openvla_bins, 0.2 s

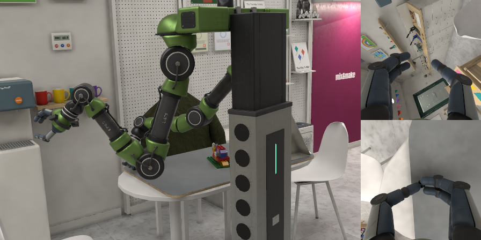R -239 255 2119, 4 98 20, 77 -16 61, 2, tips 0 -9 129, 12 8 130, -12 11 132. L -524 29 1517, -84 24 48, 6 93 -36, 43, tips 0 31 145, 12 -29 146, -12 -29 146. Base. Camera 1422, -4 -98 -20

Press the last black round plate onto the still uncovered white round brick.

147 114 133 125 90 121 0 128 128 128 128 128 128 128 128 128 128 128 128 128 128 128 87 128 128 128 128 128 128 128 128 128 128 128 128
